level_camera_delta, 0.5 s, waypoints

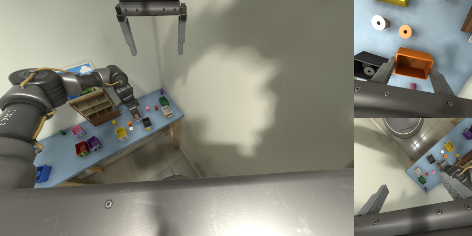R -52 156 317, 0 100 0, -100 0 -6, 110. L -266 621 438, 0 100 0, -54 0 84, 69. Base. Camera 670, 0 84 55, 100 0 0

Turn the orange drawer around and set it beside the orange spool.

R500500500 L501506500500500500497 B500500500
